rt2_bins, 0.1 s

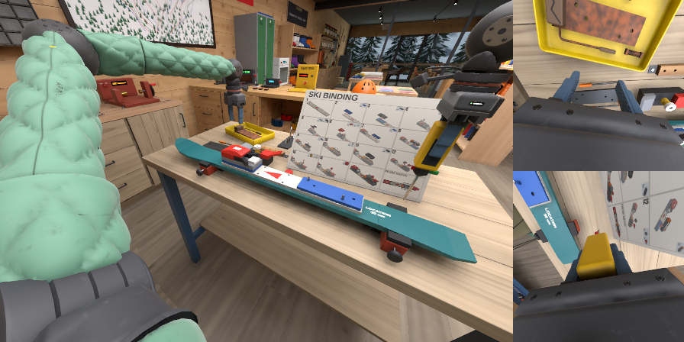R 665 -104 1050, 0 0 -100, 100 0 0, 42. L 791 590 972, 1 0 -100, -27 -96 0, 66. Base. Camera 136 51 1224, 70 45 -55, 54 -84 0

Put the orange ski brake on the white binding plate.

0 128 128 128 128 128 128 181 121 128 130 128 128 159 101 128 128 128
